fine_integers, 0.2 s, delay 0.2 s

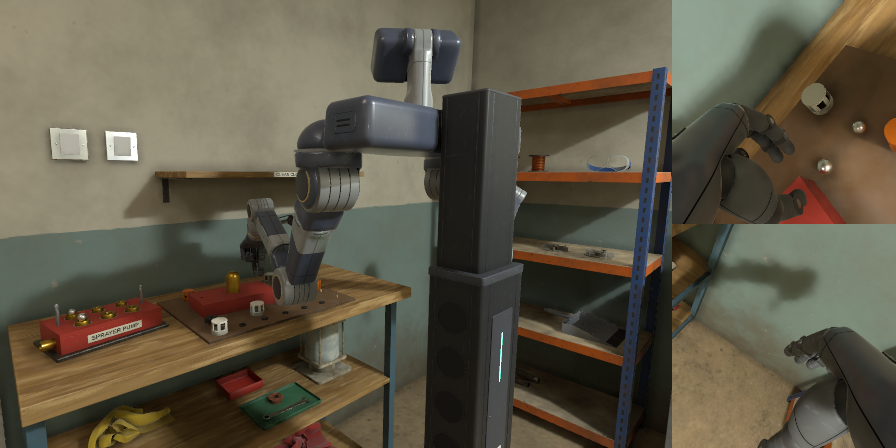R 231 -663 114, 0 0 -100, 100 0 0, 96, tips 15 -12 123, 21 106 124, 4 106 125, -13 107 122, -28 104 102. L 602 55 83, -1 0 -100, -95 32 1, 35, tips 15 -22 124, 23 -72 125, 7 -72 125, -10 -40 66, -22 -39 60. Base. Camera -487 698 398, 74 -66 -13, -67 -74 0
23119,-66295,11350,-22191,-22198,16,9600,1493,-1202,12307,2112,10563,12425,394,10632,12533,-1255,10667,12163,-2815,10435,10224,60159,5487,8258,18285,-25511,-85,3512,1505,-2178,12407,2344,-7221,12510,663,-7160,12500,-997,-3994,6591,-2174,-3892,5979,0,0,0

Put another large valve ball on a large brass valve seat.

23119,-66284,11351,-22199,-22205,17,9600,1492,-1200,12307,2112,10562,12425,393,10631,12533,-1256,10666,12164,-2815,10434,10224,60504,3127,5211,17822,-25909,60,3490,1460,-2123,12395,2341,-7225,12507,659,-7156,12491,-1003,-4018,6563,-2152,-3888,5980,-8,12,-1
